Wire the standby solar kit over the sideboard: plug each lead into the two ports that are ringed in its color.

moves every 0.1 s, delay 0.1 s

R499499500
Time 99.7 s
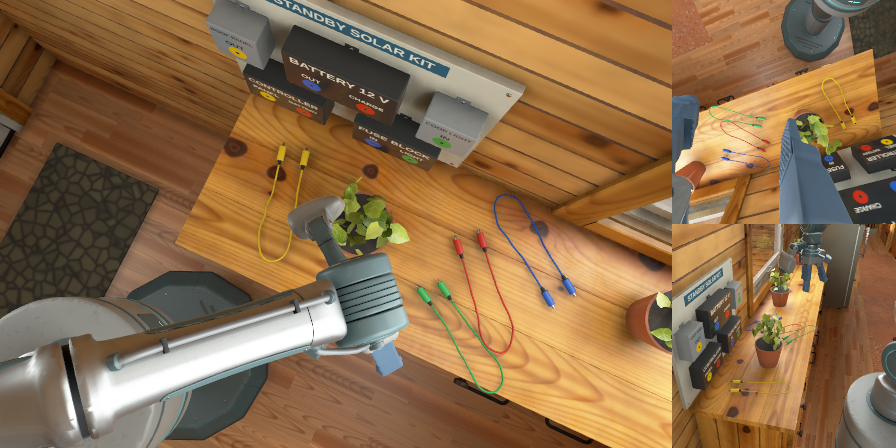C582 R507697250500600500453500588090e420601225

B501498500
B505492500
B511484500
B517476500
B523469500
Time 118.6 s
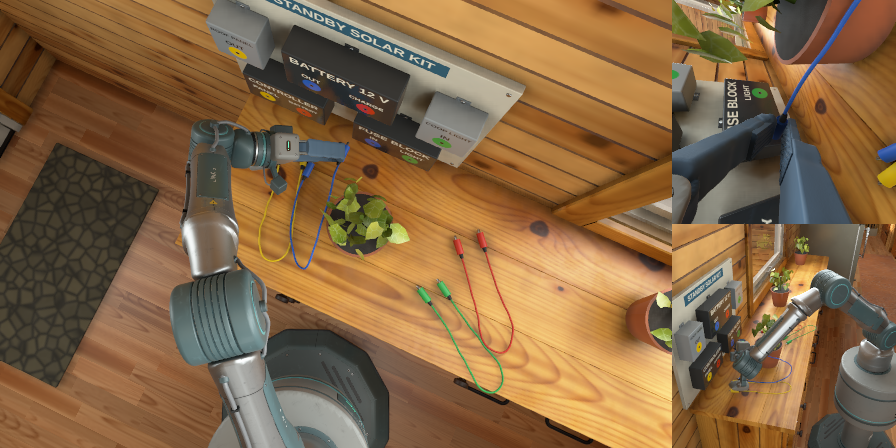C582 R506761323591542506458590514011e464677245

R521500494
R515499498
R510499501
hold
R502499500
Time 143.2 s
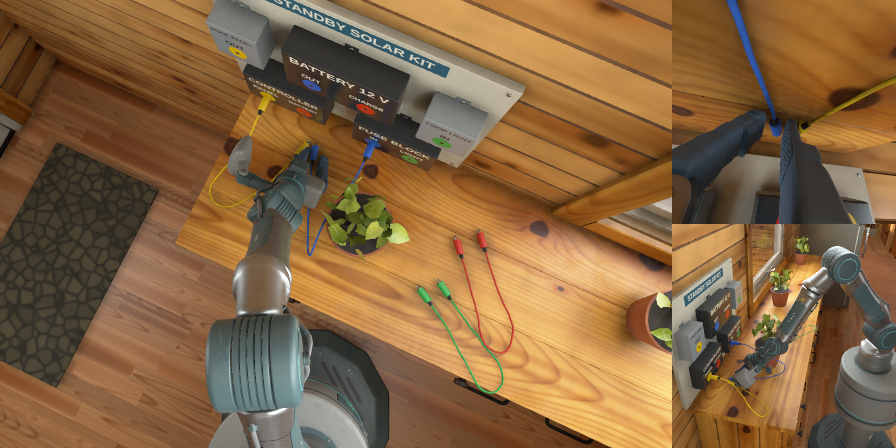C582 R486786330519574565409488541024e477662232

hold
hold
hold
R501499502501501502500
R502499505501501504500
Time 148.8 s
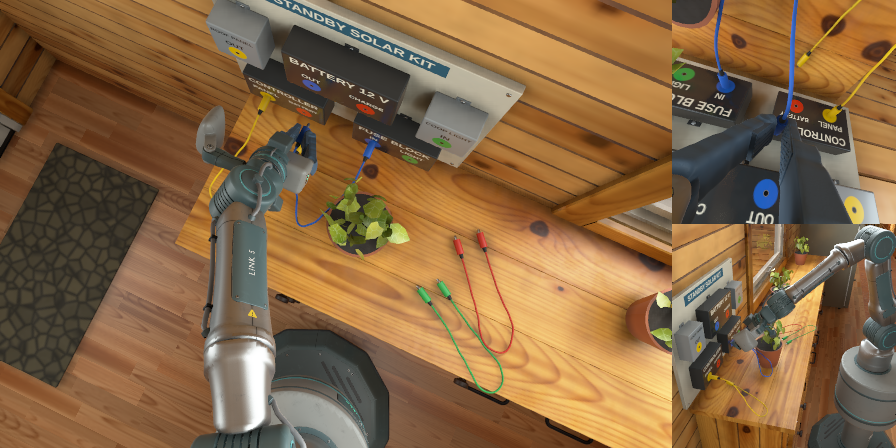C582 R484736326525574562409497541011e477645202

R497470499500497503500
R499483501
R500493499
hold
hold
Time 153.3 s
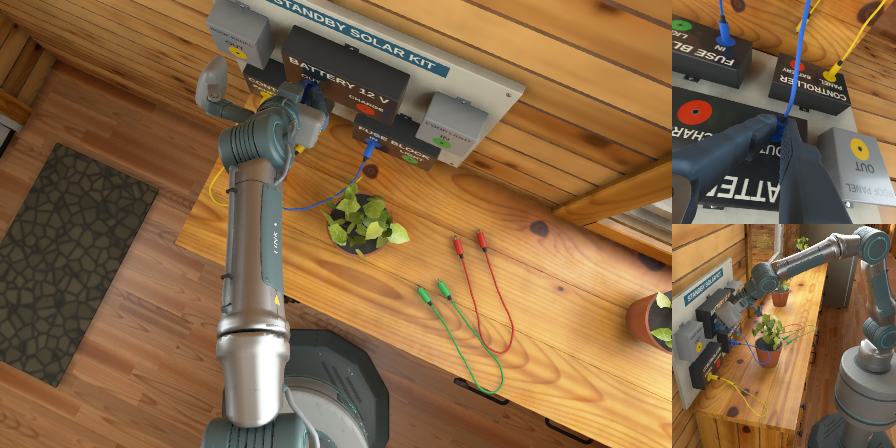C582 R487720339518577562407492537011e480647207

hold
hold
hold
hold
R494493489
R487488479
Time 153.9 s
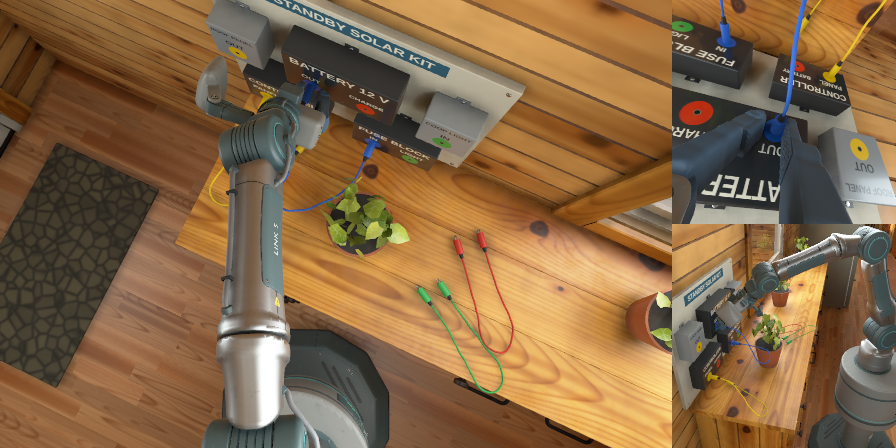C582 R488720339518577562408492537024e480647207

R476484470501500500500
R468489471503500500500
R460501485504500500500
R457517501504500501500
R464534510502503502500
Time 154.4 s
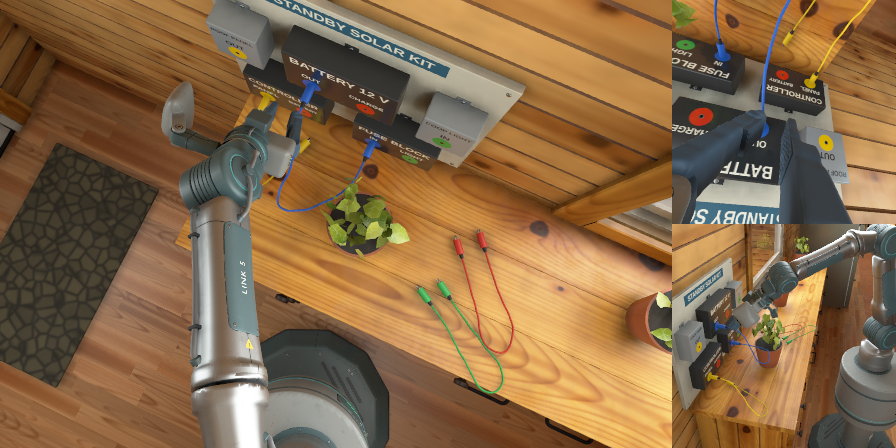C582 R475715328519574565408491537024e477643196

R476544509502505502500
R489550504502507502500
R497553502502507503500
R502554501502508504500
R505554501501508505500
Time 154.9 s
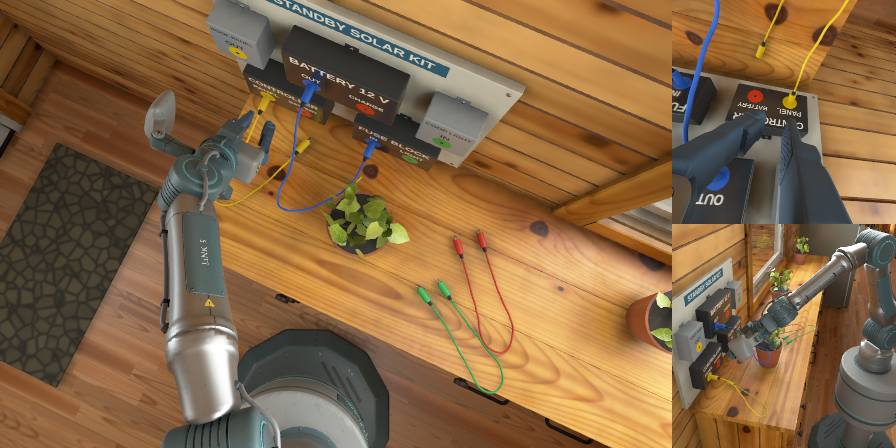C582 R464738332522572565412487545024e471648208

R509553500501508506500
R516551500501509506500
R524546498500509505500
R529539498499509505500
R529528497499508504500
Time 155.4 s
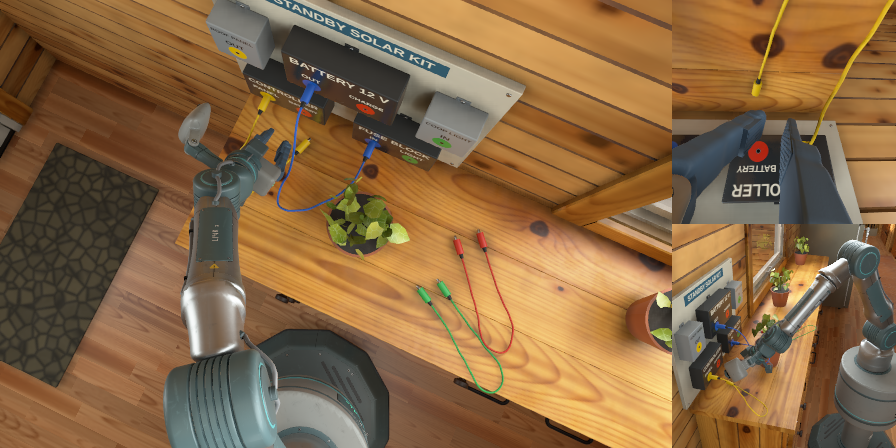C582 R470766333525574563421478557024e469656222

R523519498500506503500
R513509498
hold
hold
hold
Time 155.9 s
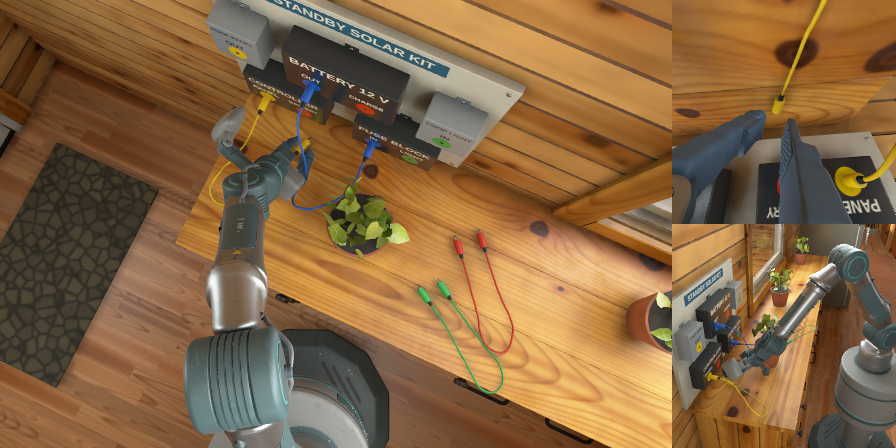C582 R480775333527575560427475564024e472659228

hold
R502506503
R504514506
R504520508
R501518507
R500515504
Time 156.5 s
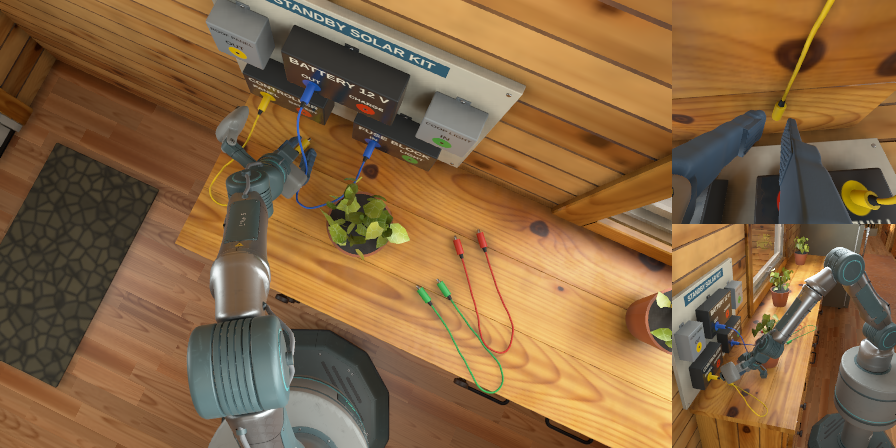C582 R481781335527576560427475564024e472663232

R499511502
hold
hold
hold
hold
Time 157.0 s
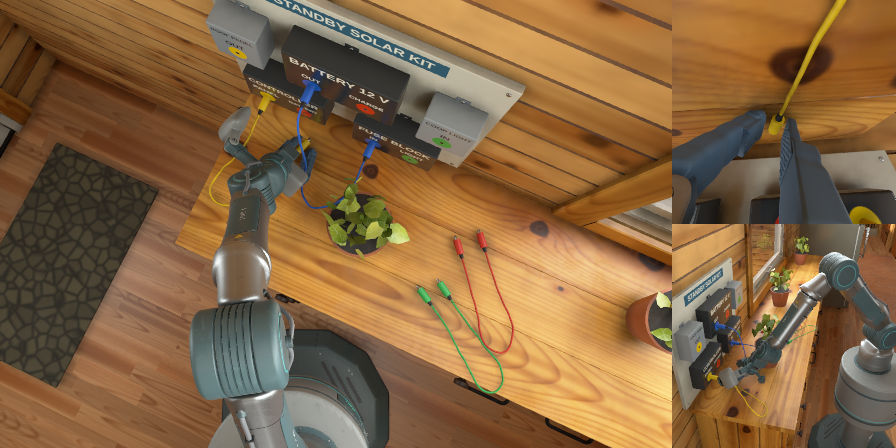C582 R481786337527575560427475564024e472666236

hold
R500500500
R500501500
hold
R500501500
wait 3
R501502499501500500494
hold
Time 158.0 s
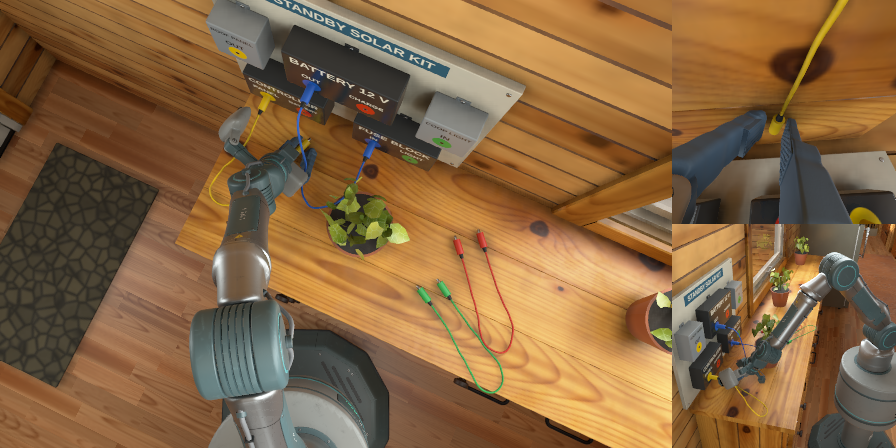C582 R481786337527576560427476564024e472666236

R501503499
hold
hold
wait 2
R500501500500500501483
hold
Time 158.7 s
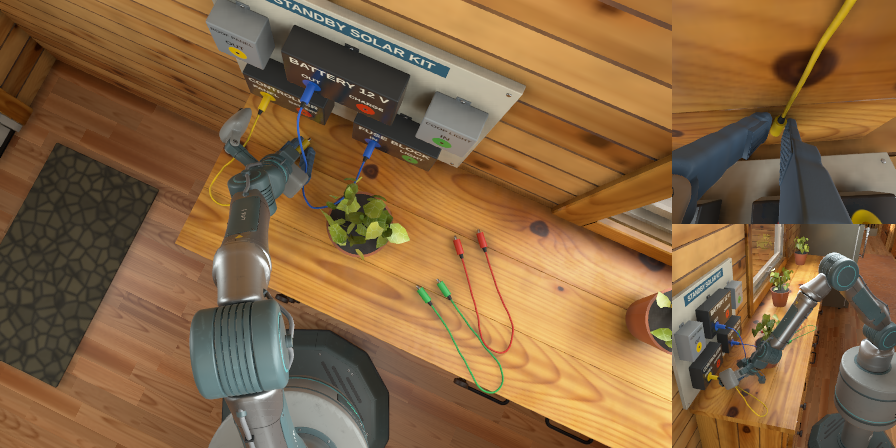C582 R482787336528575560427476564017e472666236

hold
hold
R500501500501500500500
hold
hold
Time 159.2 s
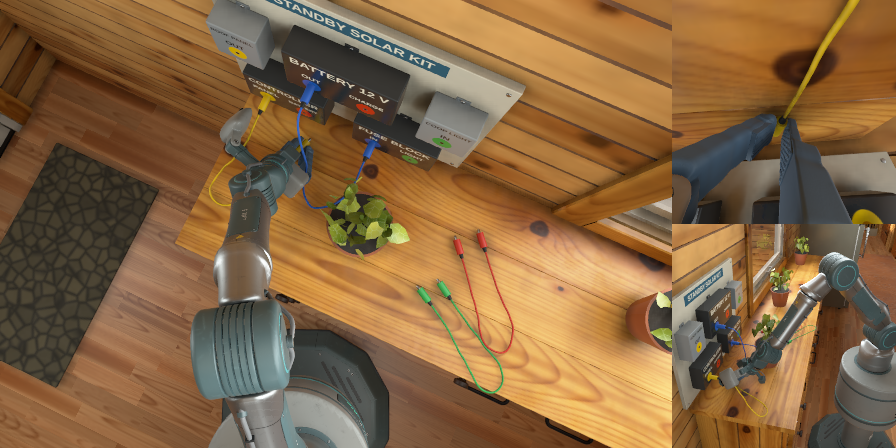C582 R482787336527575560427475564012e472666236

hold
R500489500
R499475499501499499500
R493458496501498497500
R487449493501496494500
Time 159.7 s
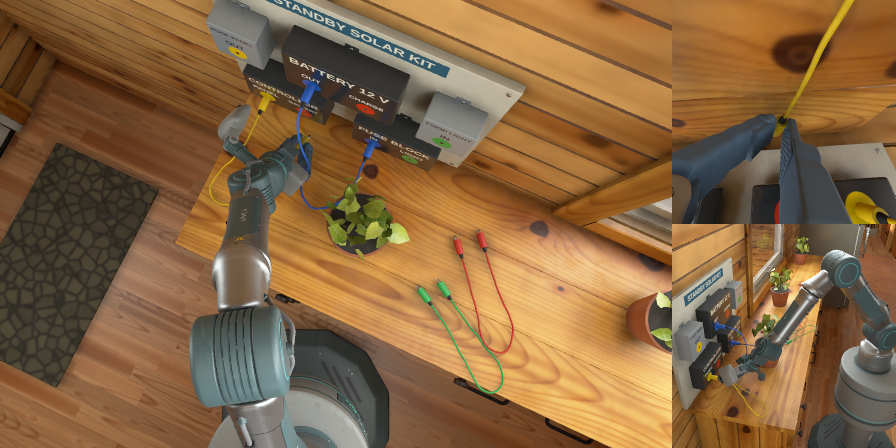C582 R481781336527575561426476563012e472664234

R478446491499494492500
R473448491498493491500
R470448494496492492500
R470448499495492494500
R471447502494492496500
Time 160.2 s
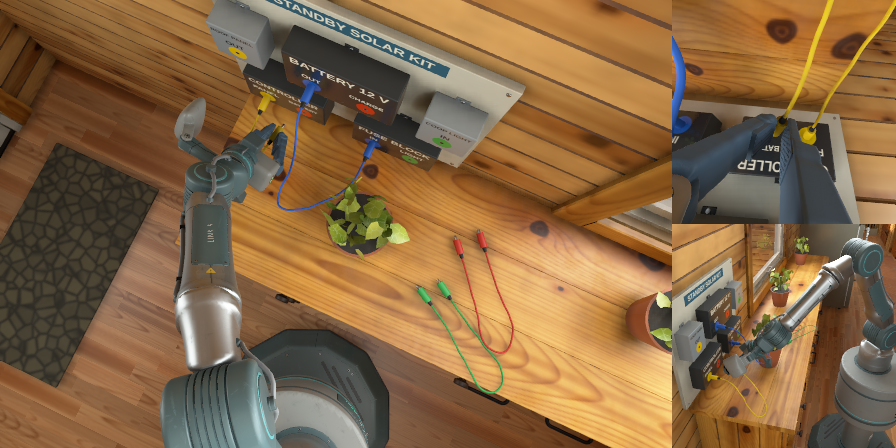C582 R469754333530573561417488555012e469654219

R472447504495491497500
R471448506496490499500
R473452508497490501500
R477463512498492502500
R482475513500494502500
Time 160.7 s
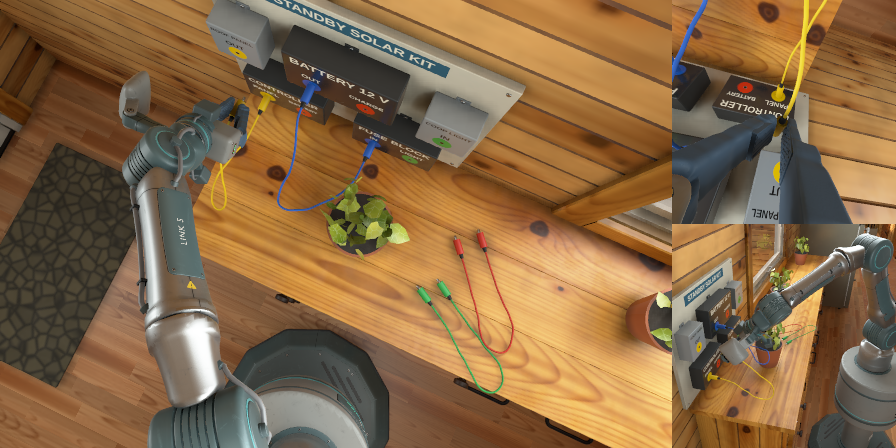C582 R454727338521577560409494541012e467650212

R490488509
hold
R500498499
hold
hold
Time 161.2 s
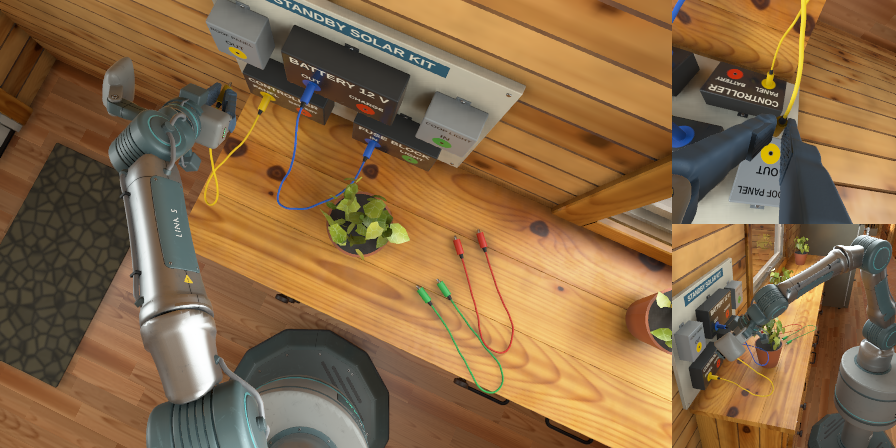C582 R451724340519577561408493538012e467651213

hold
hold
R501494505499499500500
R503490512498498500500
R504489518498497501500
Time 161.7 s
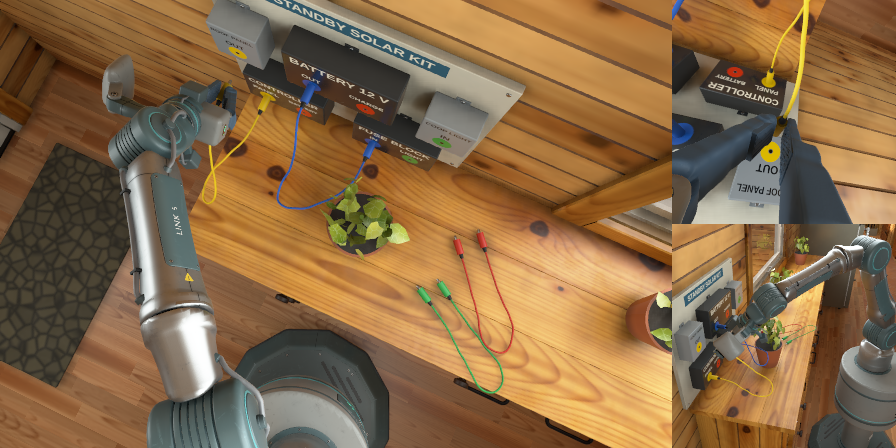C582 R452723342519578560408493537012e467651214

R505490518
R505492515500499501500
R504495511500499500500
hold
R501498501
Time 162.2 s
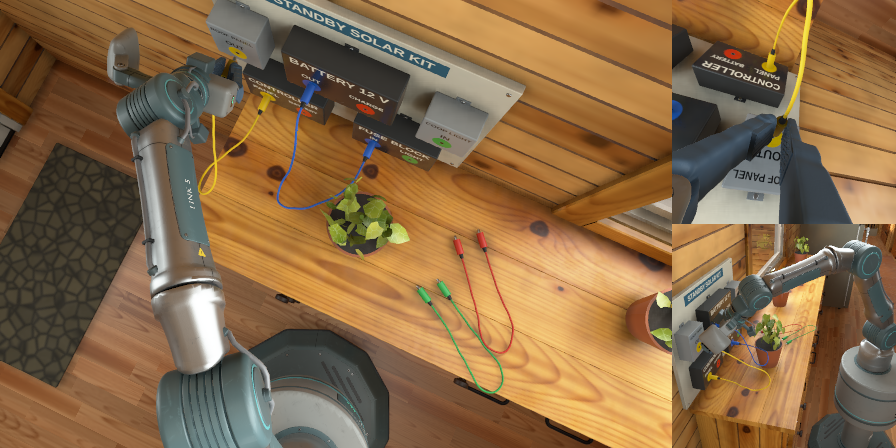C582 R454720350516579559406493535012e467655220

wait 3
R500499499
R500499501
R501499503
R502499504
R503498504
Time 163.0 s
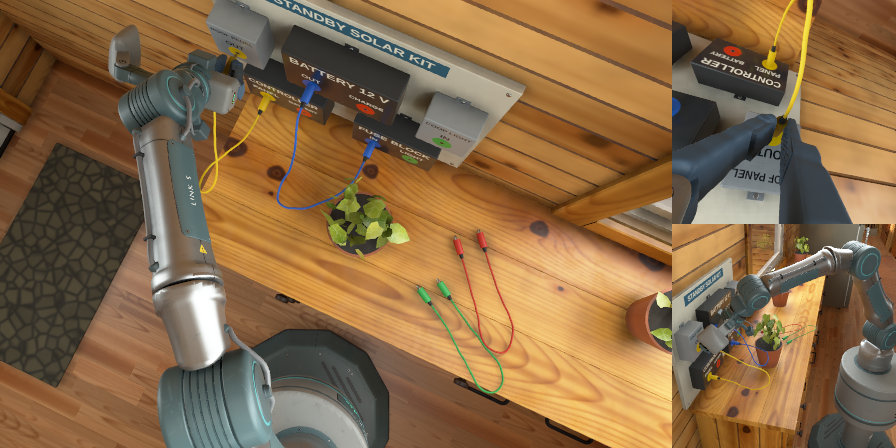C582 R455720351516579559406493535012e467656222

R503497505
R503498506
R503498507
R503498507
R503498506
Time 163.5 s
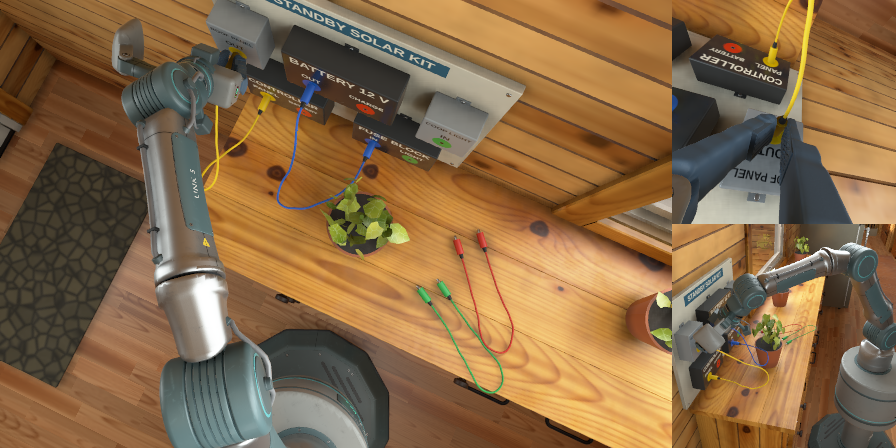C582 R456720353516580558407493535011e467657224

R503499505
hold
hold
R503498506
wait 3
R501498502
R500499498
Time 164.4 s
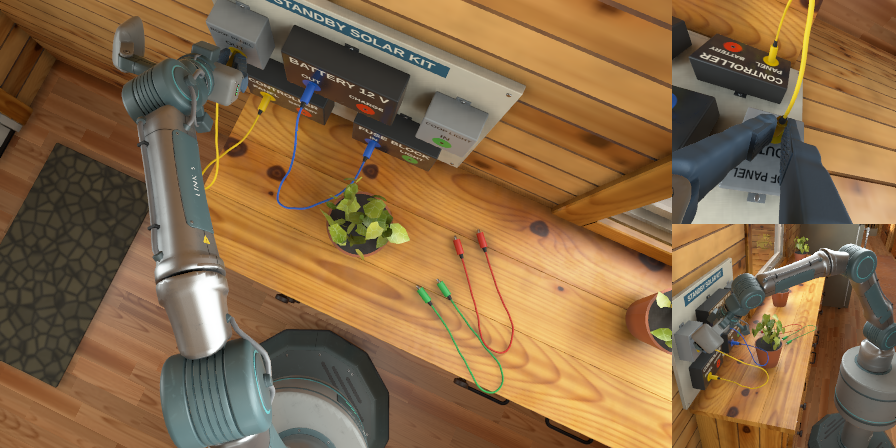C582 R456720354516580558407493535011e467658225

R499499497
hold
R500498497
hold
hold
R499498497500500500513
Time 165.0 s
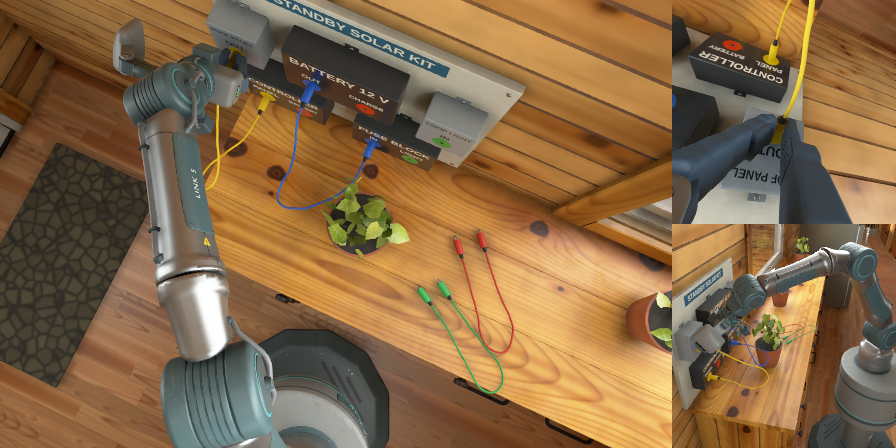C582 R456720354516579559406493535011e468657223

hold
hold
hold
R500499499
hold
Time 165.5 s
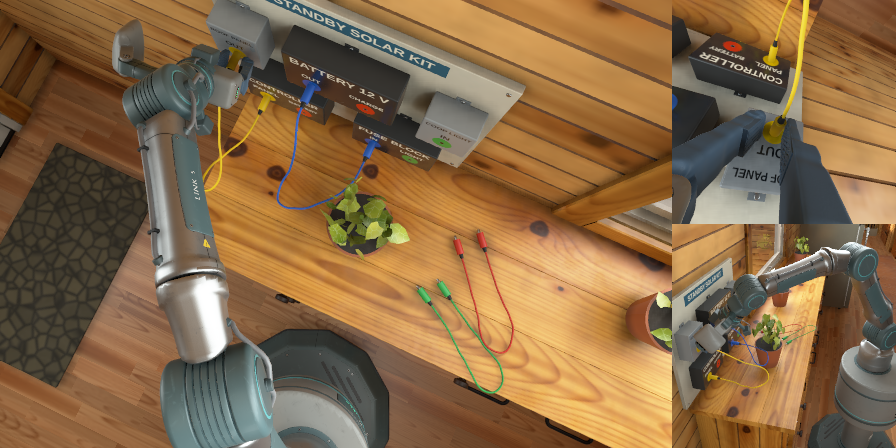C582 R456720353516579559406493535025e468657223

hold
hold
R494492488
R489487476
R495482463498497499500
R508485457496495499500
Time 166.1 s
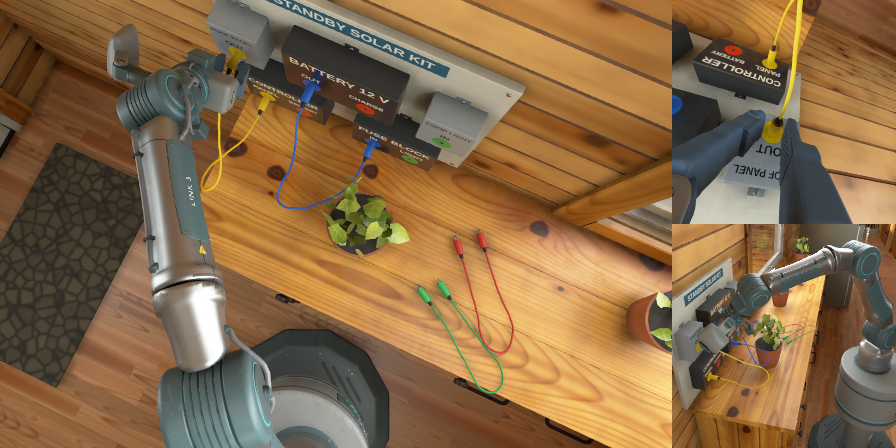C582 R454718349516579559406493534025e467654219

R526489458494494499500
R539494461493495498500
R548498466492495498500
R550500468493495499500
R550500469493495500500
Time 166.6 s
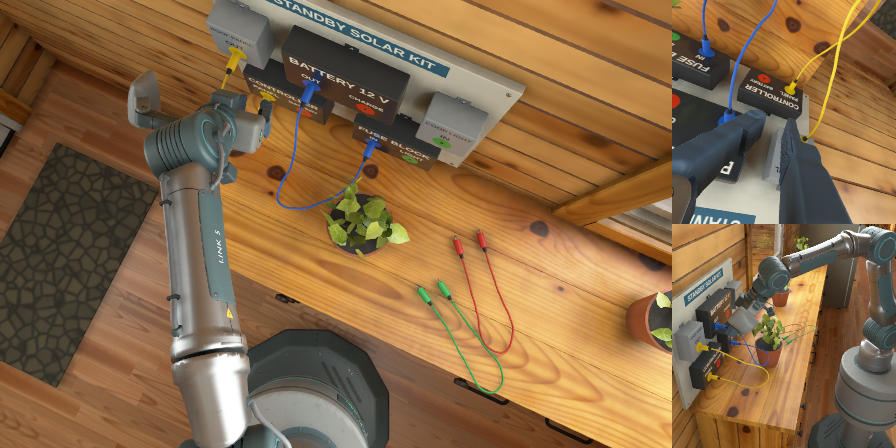C582 R467714329513584553403499526025e475645203

R549500469494495500500
R549500470495494500500
R549500470496493500500
R549500470497493501500
R549500470497494501500
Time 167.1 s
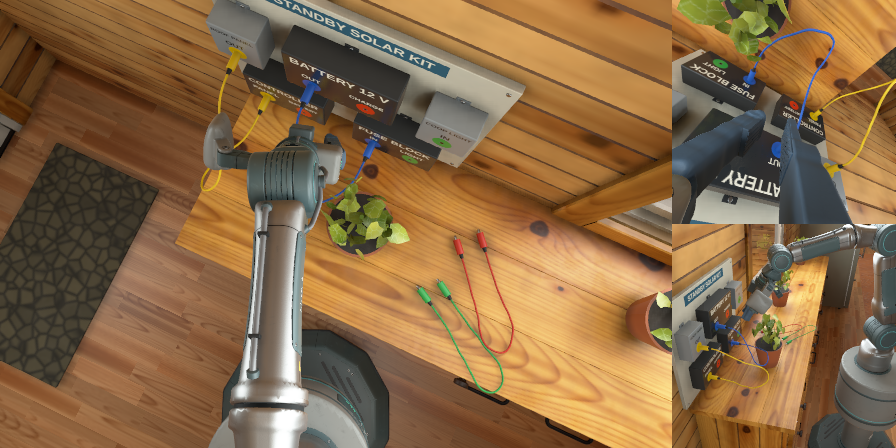C582 R493714314507588546401500515025e483641190

R549501471499494501500
R549503471500494501500
R549507471500494501500
R548512472500494501500
R545518473501494502500
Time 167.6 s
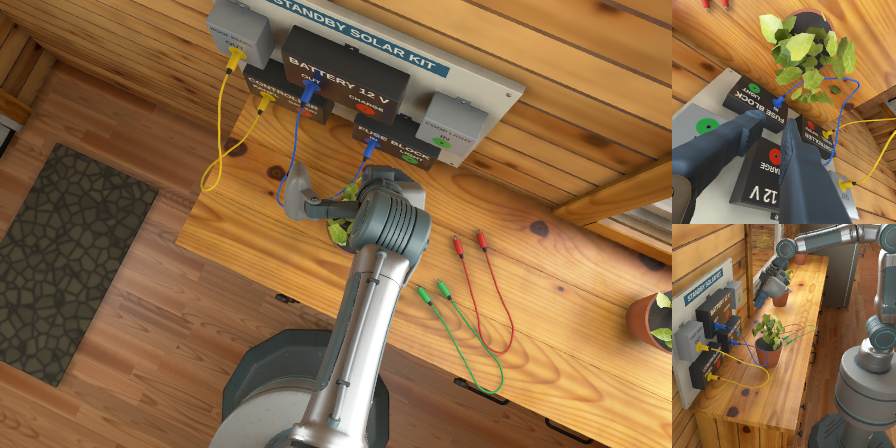C582 R518717299498589545400497503025e487640182

R543523473501494503500
R541529475501495503500
R538534477501495503500
R535538479501495504500
R533540480502496505500
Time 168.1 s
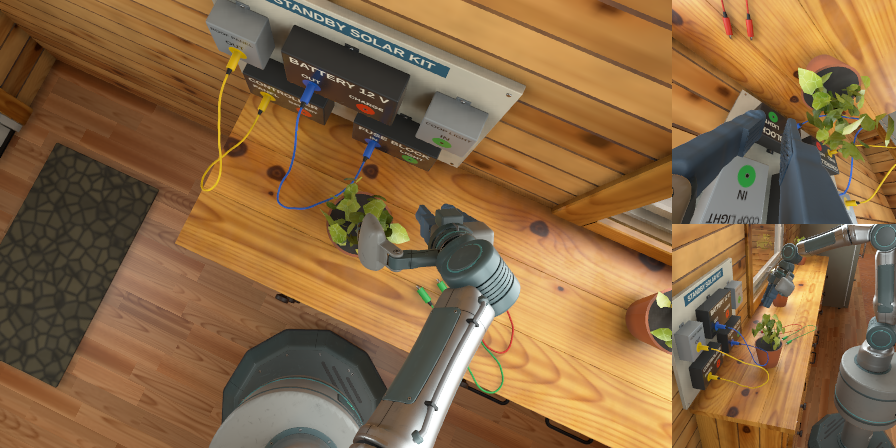C582 R540730286488588547401491492025e495641184

R531542481503496505500
R530543482503497504500
R529544483503498504500
R527545485503499505500
R523546488503499505500
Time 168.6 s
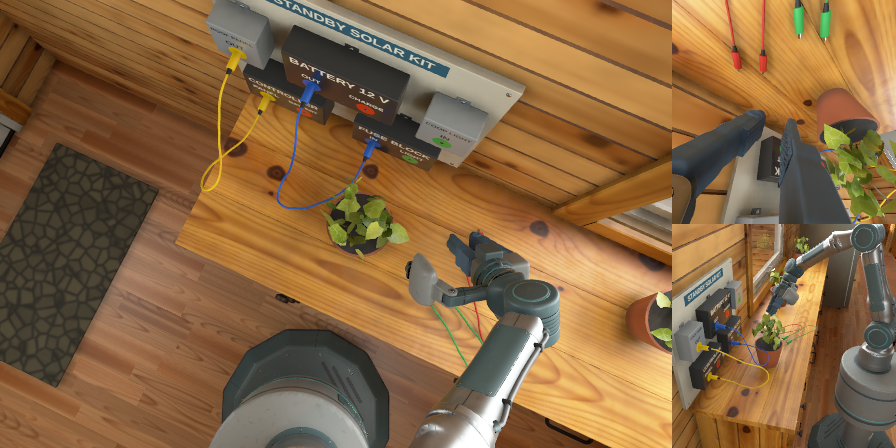C582 R557752277477583550403482485025e511646193

R519546493502498504500
R510540499501497503500
R503531503501497502500
R499516503
R499505501500500500500
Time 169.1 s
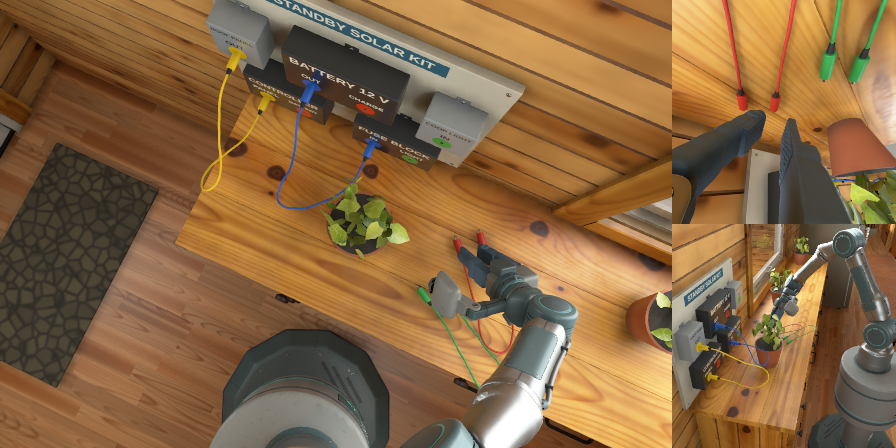C582 R565774274468579552405475480025e529657201

hold
hold
hold
hold
R499505504
R498513508
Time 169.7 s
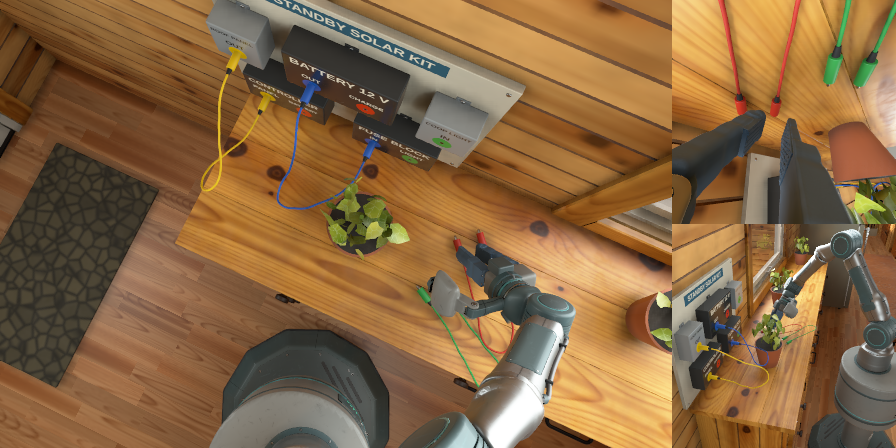C582 R565776275468579552405475480025e530658202

R497519508
R496520505
R496515503
R496511501
R498505500
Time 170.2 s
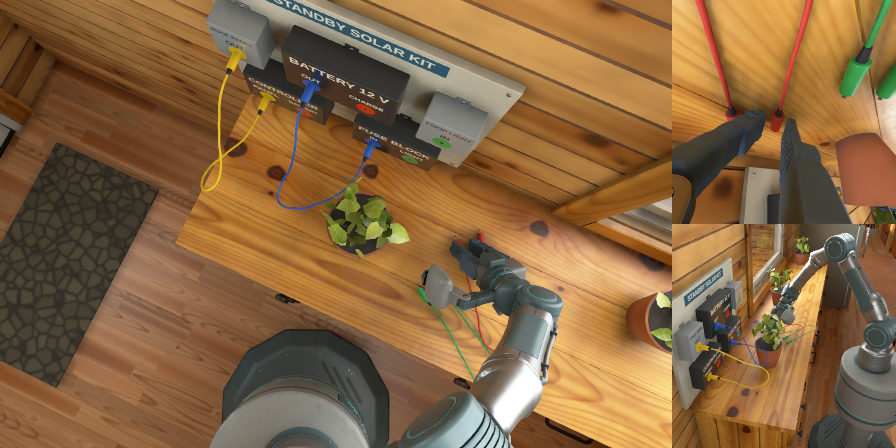C582 R563785278468579552405475480025e534662207

hold
hold
R499499499500499500500
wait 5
R499499500
hold
hold
R499500499
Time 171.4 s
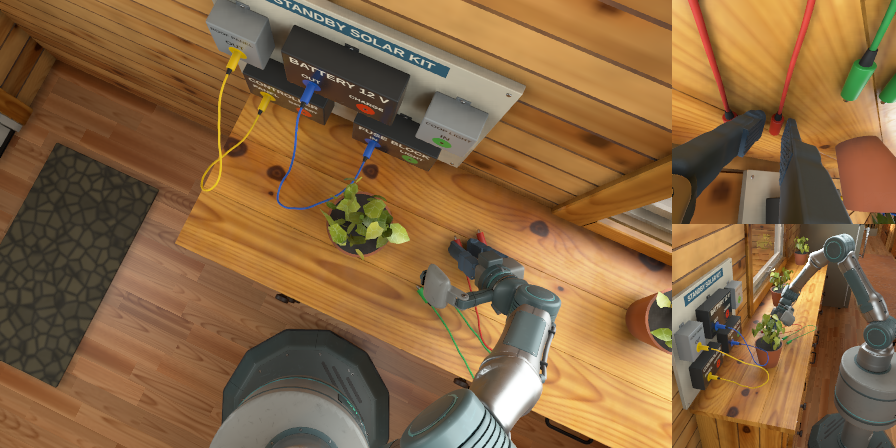C582 R563786279468579552405475479024e534663207

R499501499
hold
hold
R499501499
hold
hold
R500502499500500501494
R501503499
R501503499
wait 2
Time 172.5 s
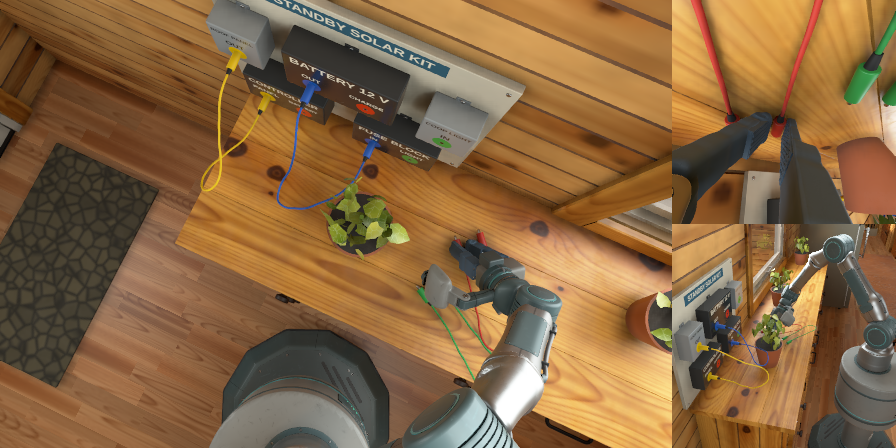C582 R564787279468579552405475479017e535664208

hold
hold
R499501499500500500483
hold
hold
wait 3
